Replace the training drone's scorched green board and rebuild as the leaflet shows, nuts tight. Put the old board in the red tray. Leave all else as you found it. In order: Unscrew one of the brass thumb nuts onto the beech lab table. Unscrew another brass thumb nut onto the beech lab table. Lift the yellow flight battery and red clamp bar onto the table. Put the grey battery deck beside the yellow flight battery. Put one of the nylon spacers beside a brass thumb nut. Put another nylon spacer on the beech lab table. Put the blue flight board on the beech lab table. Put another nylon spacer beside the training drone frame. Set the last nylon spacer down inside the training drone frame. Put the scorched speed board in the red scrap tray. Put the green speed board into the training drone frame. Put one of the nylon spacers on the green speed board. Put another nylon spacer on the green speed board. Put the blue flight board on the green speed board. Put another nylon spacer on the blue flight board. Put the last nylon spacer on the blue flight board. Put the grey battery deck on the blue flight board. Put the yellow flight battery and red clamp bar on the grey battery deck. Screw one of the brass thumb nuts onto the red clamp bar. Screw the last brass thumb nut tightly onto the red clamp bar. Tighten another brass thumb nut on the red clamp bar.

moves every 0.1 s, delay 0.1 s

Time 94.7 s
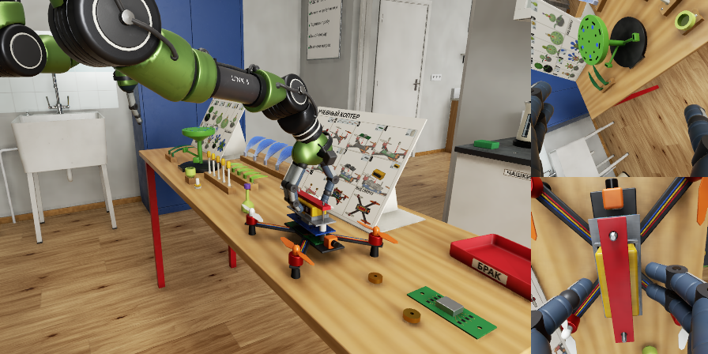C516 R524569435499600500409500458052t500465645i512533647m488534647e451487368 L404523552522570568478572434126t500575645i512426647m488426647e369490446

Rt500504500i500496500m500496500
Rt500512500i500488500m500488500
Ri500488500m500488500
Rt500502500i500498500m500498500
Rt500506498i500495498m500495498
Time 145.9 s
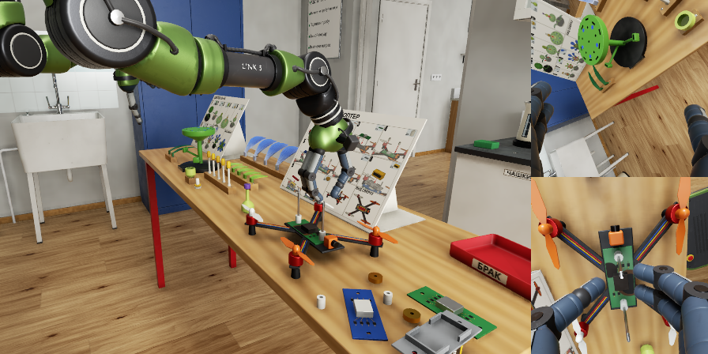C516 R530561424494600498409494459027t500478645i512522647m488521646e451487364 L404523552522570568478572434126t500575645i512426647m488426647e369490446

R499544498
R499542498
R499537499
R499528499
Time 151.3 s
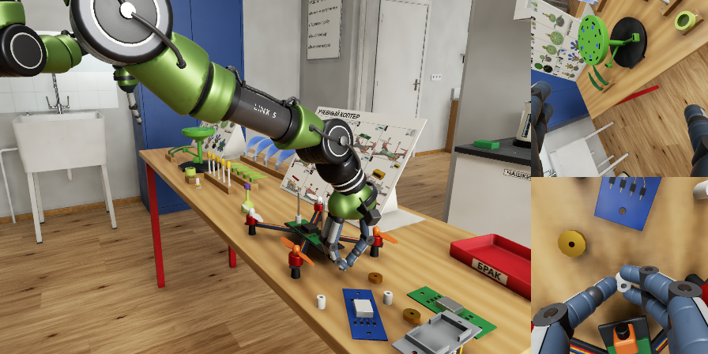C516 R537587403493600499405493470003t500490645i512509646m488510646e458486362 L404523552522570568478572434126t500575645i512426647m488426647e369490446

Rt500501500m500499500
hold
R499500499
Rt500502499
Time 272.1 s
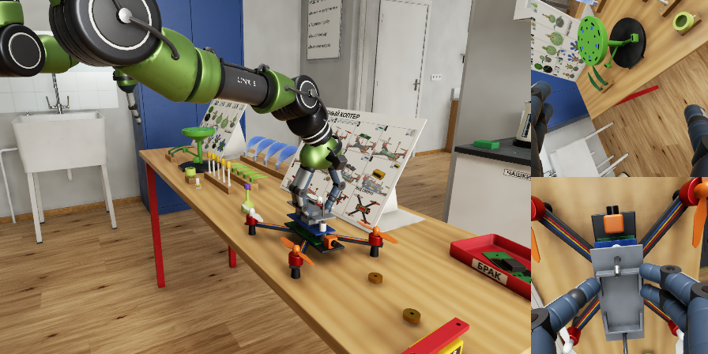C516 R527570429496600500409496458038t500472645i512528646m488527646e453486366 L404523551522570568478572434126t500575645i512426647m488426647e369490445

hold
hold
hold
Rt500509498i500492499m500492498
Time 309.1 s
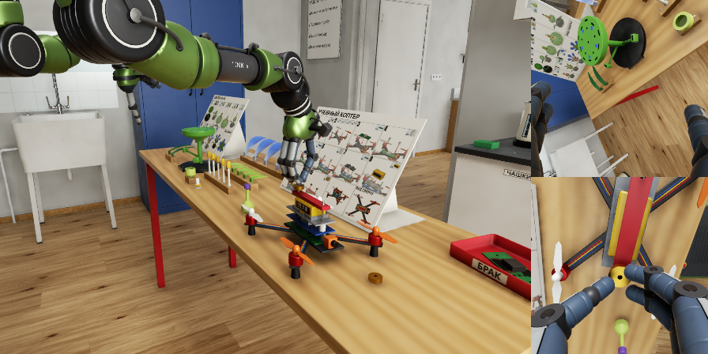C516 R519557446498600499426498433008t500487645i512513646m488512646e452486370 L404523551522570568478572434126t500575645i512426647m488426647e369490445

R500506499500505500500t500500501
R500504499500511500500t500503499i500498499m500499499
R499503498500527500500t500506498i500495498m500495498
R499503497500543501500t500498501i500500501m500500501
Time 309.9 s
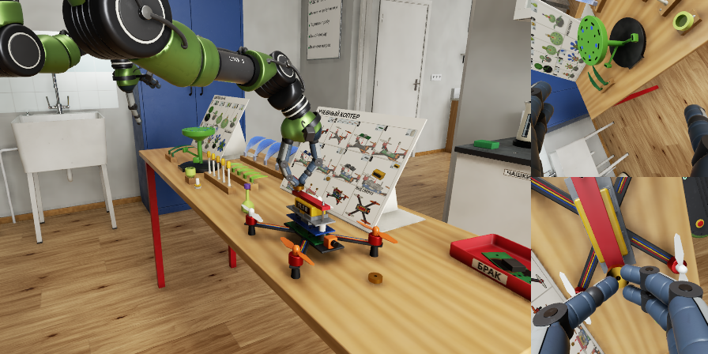C516 R519559446496600501401496489003t500490644i512510646m488510647e453484375 L404523551522570568478572434126t500575645i512426647m488426647e369490445

R501503496499583500500t500496502
R500503495500583502500t500495503
R499503495502583503500
R499503494504583504500
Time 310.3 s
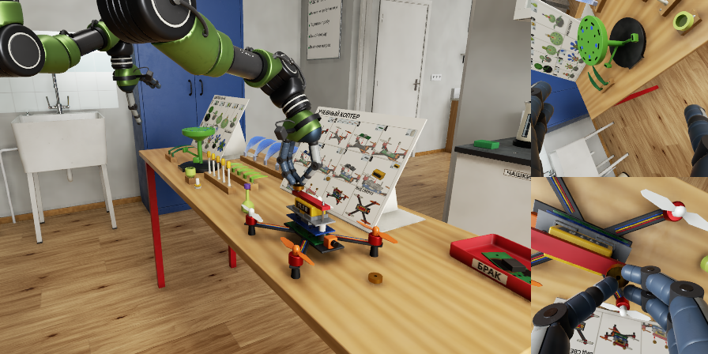C516 R519558447497600505426495567004t500490645i512511646m488510647e459478386 L404523551522570568478572434126t500575645i512426647m488426647e369490445

R498504494505583503500t500495503
R497504494505583503500t500495502
R496504495504583502500t500494502
R495505496503583501500
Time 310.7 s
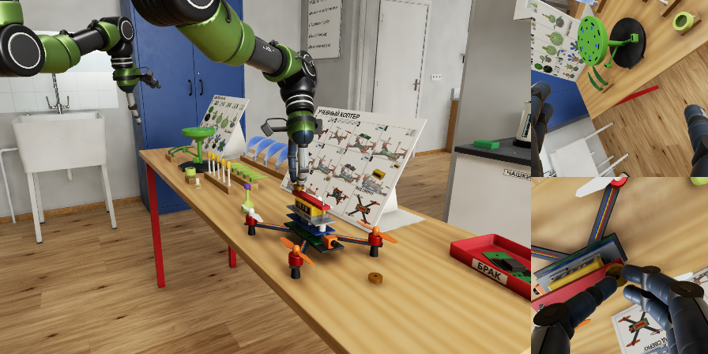C516 R519558446502599512502488599004t500489645i512511646m488510647e467471393 L404523551522570568478572434126t500575645i512426647m488426647e369490445

R495504497501583501500
R495505498500583502500t500494503
R496504499500583504500
R496504500499583505500
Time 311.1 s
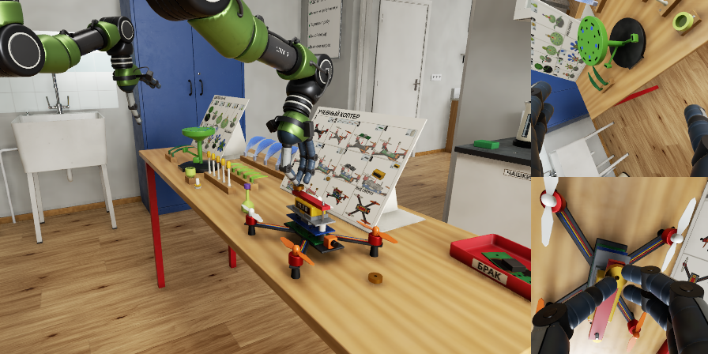C516 R519558446512599508576486564004t500489645i512511646m488510647e472469393 L404523551522570568478572434126t500575645i512426647m488426647e369490445

R497504500500583507500
R498505500501584508500
R498504500502584508500t500493503
R499504500503584507500
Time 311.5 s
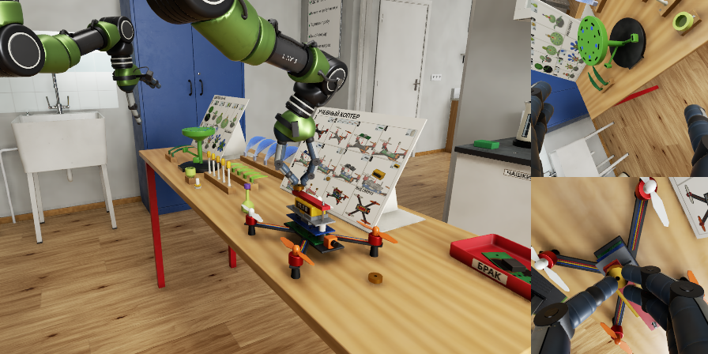C516 R519558446508600497596492474004t500490645i512511646m488510647e473472386 L404523551522570568478572434126t500575645i512426647m488426647e369490445

R498504500504583505500t500492503
R499504500504583503500
R498504500503583501500
R499504500502583500500t500491503
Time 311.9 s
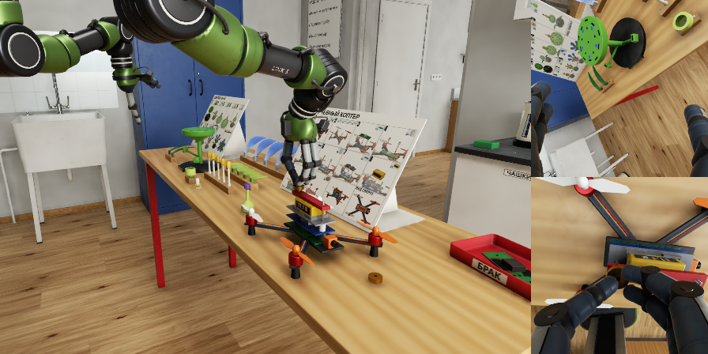C516 R519558446502600496553495415004t500490645i512511646m488510647e467478379 L404523551522570568478572434126t500575645i512426647m488426647e369490445

R499504500502581500500
R499504500502576499500
R500504501502568499500t500491503
R500503501502549499500
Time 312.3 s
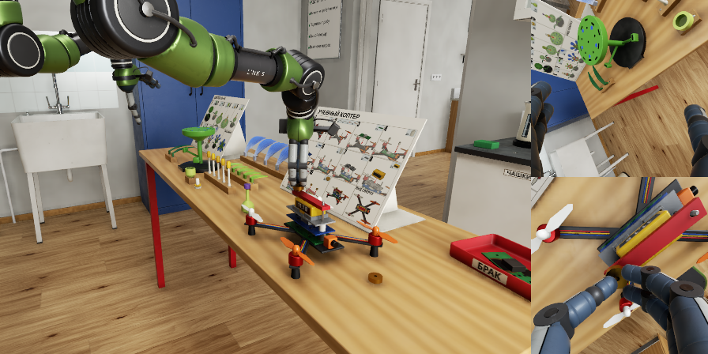C516 R519558446498600496474495404004t500489645i512511646m488510647e456484372 L403523551522570568478572434126t500575645i512426647m488426647e369490445

R501503501502529499500t500491503
Rt500490503
hold
R500503499
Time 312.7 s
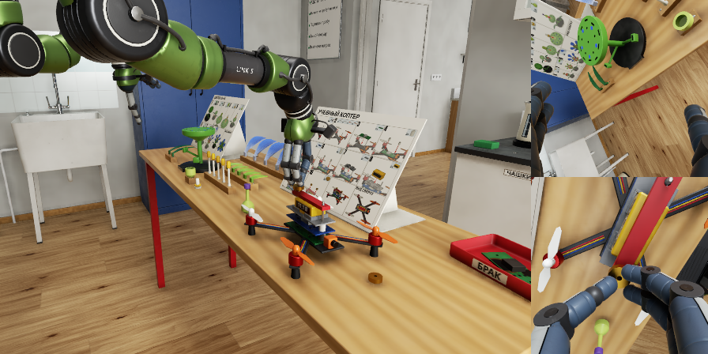C516 R519559446498600498443498418009t500484647i512511646m488511647e453485370 L404523551522570568478572434126t500575645i512426647m488426647e369490445

Rt500500499
Rt500506498
Rt500507498i500499500
R499499498
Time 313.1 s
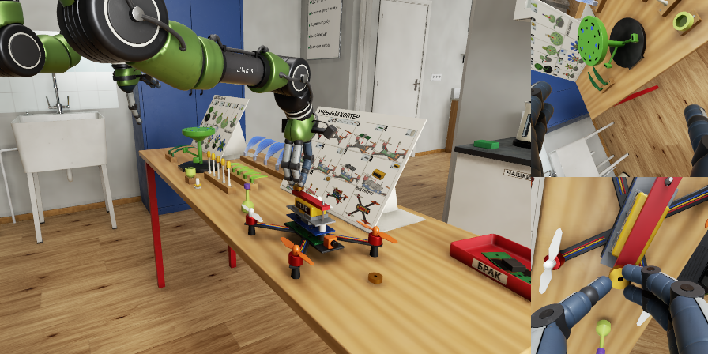C516 R519559446498600498443497418009t500485646i512511646m488511647e453485370 L404523551522570568478572434126t500575645i512426647m488426647e369490445

R499495498500497500500
R499494499500483500500
R499494499500467500500
R499496498500448500500
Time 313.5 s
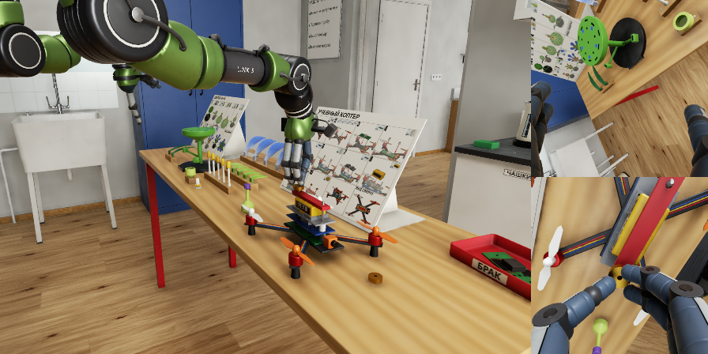C516 R519558446498600497454497412005t500488646i512510646m488511647e453485370 L404523551522570568478572434126t500575645i512426647m488426647e369490445

R499498499501436500500
R499499500501426500500
R500498501502420500500
R499498501501416500500
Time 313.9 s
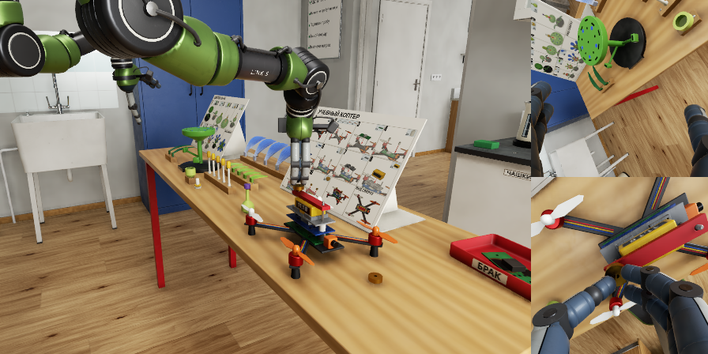C516 R518558446500600496511496401005t500488646i512510646m488511647e457484372 L404523551522570568478572434126t500575645i512426647m488426647e369490445

R499498501500415500500
R498498500498414499500
R497498499497414497500
R497498498497414495500
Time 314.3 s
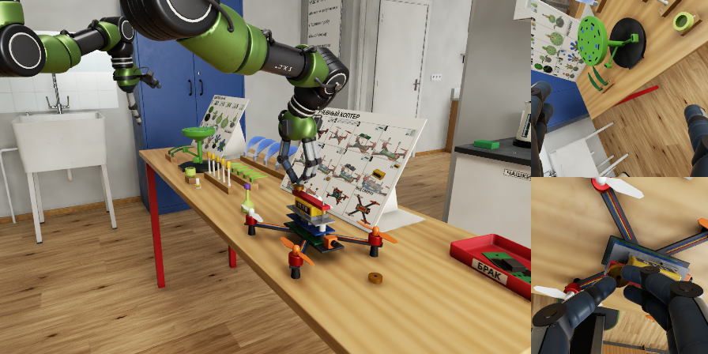C516 R519558446505600497583494445005t500488646i512510646m488511647e468477380 L404523551522570568478572434126t500575645i512426647m488426647e369490445

R497498497498414494500
R498498497500415495500
R498498496500415497500
R499498496499415498500
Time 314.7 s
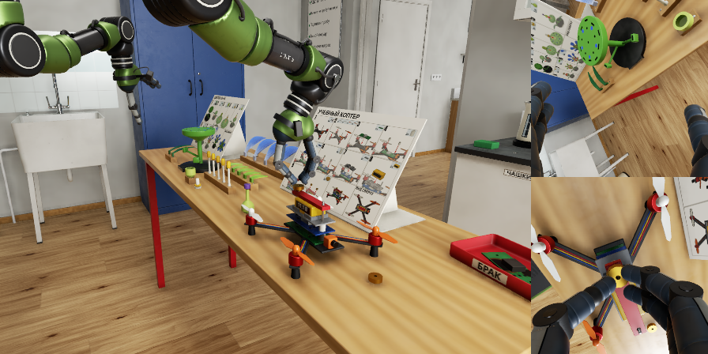C516 R519558446512599506591487540005t500488646i512510646m488511647e472471390 L404523551522570568478572434126t500575645i512426647m488426647e369490445

R500498497498415499500
R501498498497414500500
R501499498496414501500
R501499498494414500500
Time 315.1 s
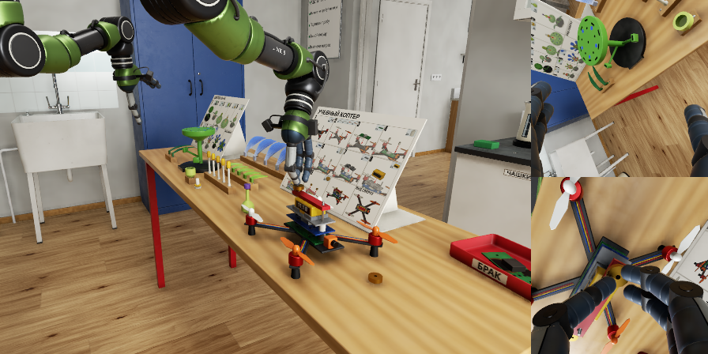C516 R519557446505599513537486592005t500488646i512510646m488511647e470471392 L404523551522570568478572434126t500575645i512426647m488426647e369490445

R500499498492414499500
R500499499492415497500
R500499499493415495500
R500499499495415495500
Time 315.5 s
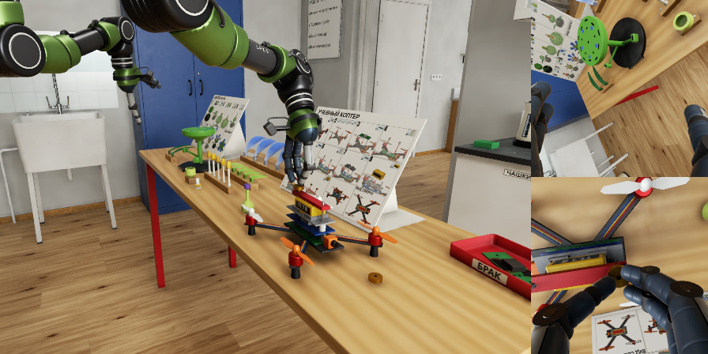C516 R519557446496600507452492587005t500488646i512510646m488511647e465474391 L404523551522570568478572434126t500575645i512426647m488426647e369490445

R500499499498414496500
R500499499499414497500
R500499499501414498500
R501498499502419498500
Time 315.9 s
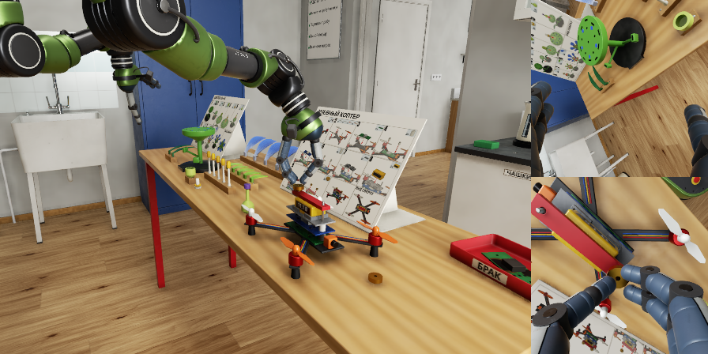C516 R519558446495600500402495518005t500488646i512510646m488511647e456481381 L404523551522570568478572434126t500575645i512426647m488426647e369490445

R501498500502425498500
R502499501503436498500
R502503501503456498500
R502506501
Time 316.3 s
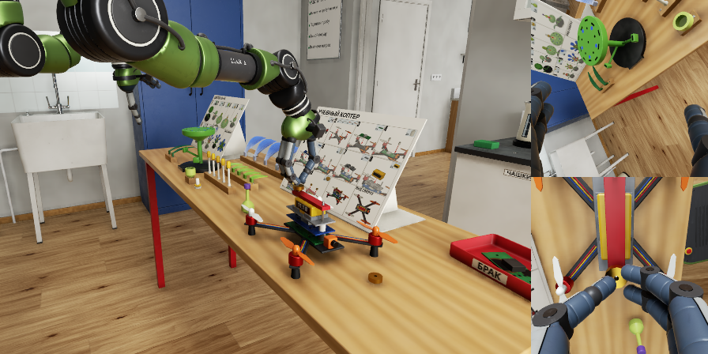C516 R518558446497600497417495445005t500488646i512510646m488511647e452485372 L404523551522570568478572434126t500575645i512426647m488426647e369490445

R501507499502494499500
R499505499501510500500
R499503498500529500500
R499503498500546500500i500501500
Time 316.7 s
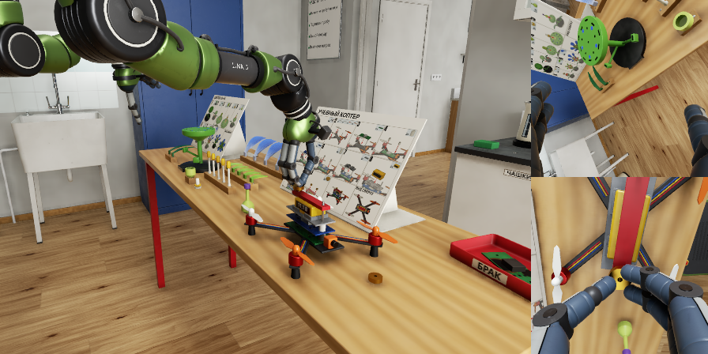C516 R519559446498600499419497441005t500488646i512509646m488510646e452485371 L404523551522570568478572434126t500575645i512426647m488426647e369490445

R499503498500561500500
R500503498500572500500
R500503498500579499500
R500502498500582499500t500501500i500501501
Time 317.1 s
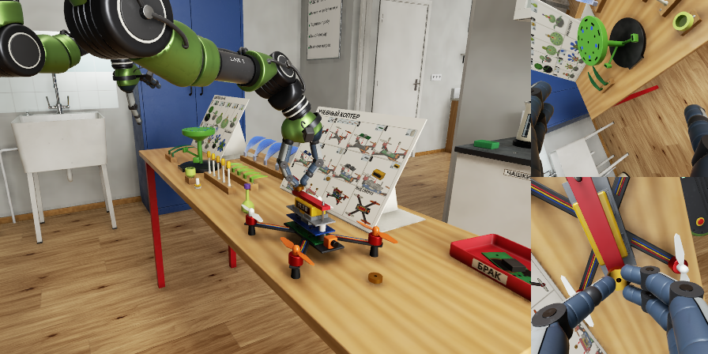C516 R519559446496600500400496493005t500488646i512510646m488510646e453484375 L404523551522570568478572434126t500575645i512426647m488426647e369490445

R500502498500584499500
R500502497501584501500i500502501
R500503497502584503500t500502499
R499503496504584503500
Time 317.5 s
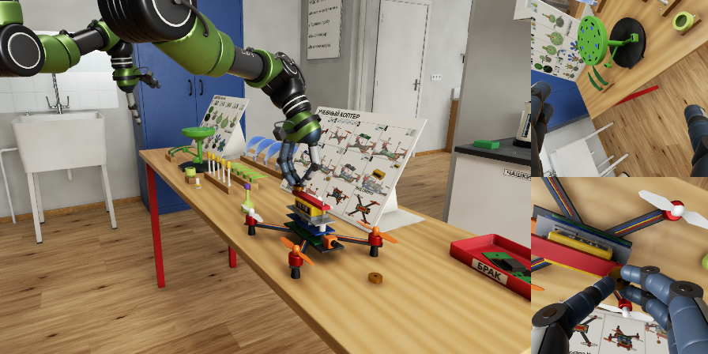C516 R519559446497600505429494570005t500488646i512510646m488510646e460478387 L404523551522570568478572434126t500575645i512426647m488426647e369490445

R498503496505583503500
R498502497505583502500t500502500
R497502498504583501500m500501500
R497502498503584500500
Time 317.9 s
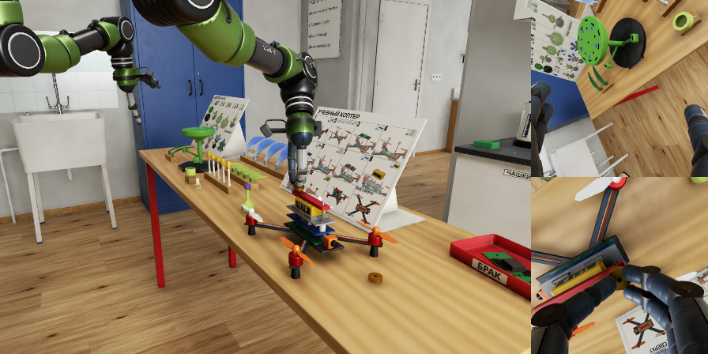C516 R519559446502599512506488599005t500488645i512511647m488511647e468471393 L404523551522570568478572434126t500575645i512426647m488426647e369490445

R498502500501584501500i500499500
R498503500500584502500m500499500
R499503500499583503500t500501501m500499500
R500502500499583504500
